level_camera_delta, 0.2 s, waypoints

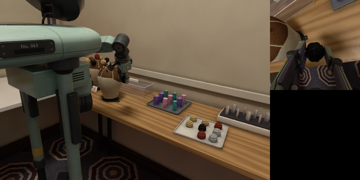R -48 306 1044, 6 84 54, 55 42 -72, 37. Base. Camera 518, 1 34 94, 100 -3 0

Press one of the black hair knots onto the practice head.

R456480529509495498488 B500500500
